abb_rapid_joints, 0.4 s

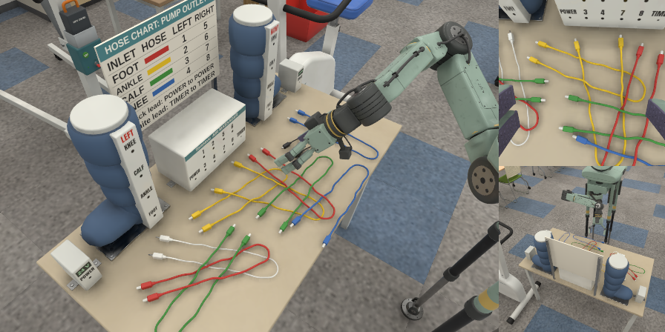R joints 46 111 -73 128 82 -76 85, 680 187 250, 57 18 -80, 13 -98 -13, 120. Torso joints 618. Base. Camera 411 758 913, 37 -54 -76, -81 -59 2
MoveAbsJ [45.8,111.1,-73.1,128.3,82.3,-76.3,84.6], vmax, fine, tool0;
g_MoveTo 119.9;
Set_torso [617.9];
Set_base [0.0,0.0,0.0];

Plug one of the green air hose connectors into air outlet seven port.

MoveAbsJ [45.2,108.6,-77.3,122.3,95.2,-84.0,75.0], vmax, fine, tool0;
Set_torso [618.7];
Set_base [-0.2,0.2,0.0];
